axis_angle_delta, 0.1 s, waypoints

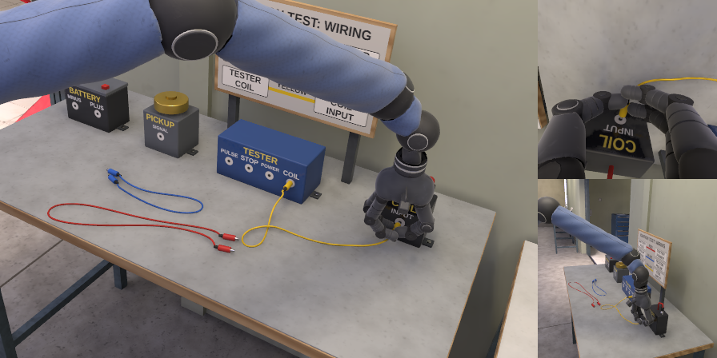R 77 -1223 51, 9 -8 -99, 55 83 -2, 0, tips 0 -11 159, 15 0 159, -15 11 161. Base. Camera -716 -642 778, 78 -29 -55, -30 -95 8

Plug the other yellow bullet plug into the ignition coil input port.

position: 0.7 -0.6 -0.4; rotation: -0.61 -0.28 -0.74 0.1; gripper: 0.1; thumb: 0.0 0.6 -0.4; index: 0.0 -0.3 -0.2; middle: 0.0 -0.9 -0.4
base: 0.0 0.0 0.0
